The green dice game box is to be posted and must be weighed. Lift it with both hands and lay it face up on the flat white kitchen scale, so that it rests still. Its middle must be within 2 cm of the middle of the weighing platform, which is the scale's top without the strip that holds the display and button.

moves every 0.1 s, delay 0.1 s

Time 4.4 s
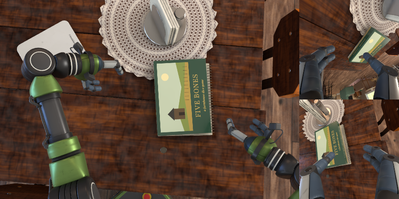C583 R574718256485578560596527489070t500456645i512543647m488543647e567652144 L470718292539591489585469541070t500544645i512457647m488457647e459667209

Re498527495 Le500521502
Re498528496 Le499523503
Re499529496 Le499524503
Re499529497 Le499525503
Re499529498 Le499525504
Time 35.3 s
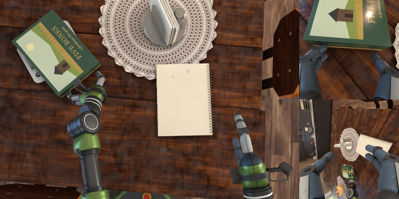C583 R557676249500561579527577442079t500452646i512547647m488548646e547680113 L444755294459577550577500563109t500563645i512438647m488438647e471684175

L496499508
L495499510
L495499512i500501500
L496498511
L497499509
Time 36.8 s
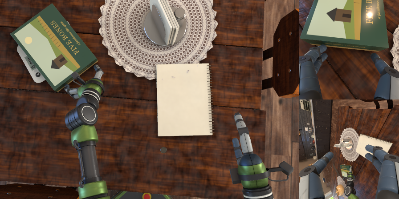C583 R557676250500561579527577441079t500452646i512547647m488548646e547680113 L443754300459577550577500563109t500563645i512438646m488438647e469684180

L519468476i500499500
L519463477
L517460479
L516459480
L515460481
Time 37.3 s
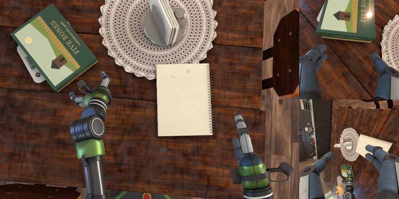C583 R558676249500561579527577442079t500452646i512547647m488548646e547680113 L450742291459577550578500563109t500563645i512438647m488438647e472684168

L514463482
L512470485
L508478489
L505487493
hold
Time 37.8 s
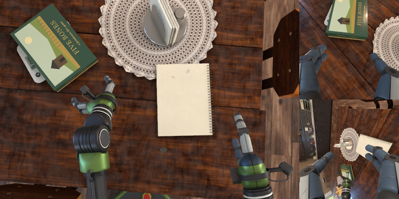C583 R557676249500561579527577442079t500452646i512547647m488548646e547680113 L455729284459577550577500563109t500563645i512437647m488438647e473683159

hold
hold
hold
hold
hold
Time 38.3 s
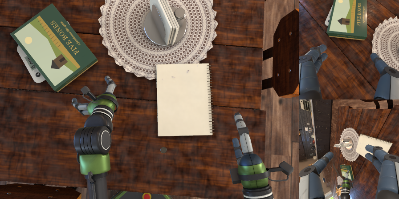C583 R557676250500561579527577442079t500452646i512547647m488548646e547680113 L456727284459577550577500563109t500563645i512437647m488438647e473683158

hold
hold
hold
hold
hold
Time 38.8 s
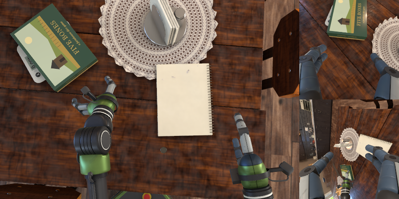C583 R557676250500561579527577442079t500452646i512547647m488548646e547680113 L456727284459577550577500563109t500563645i512437647m488438647e473683158

done
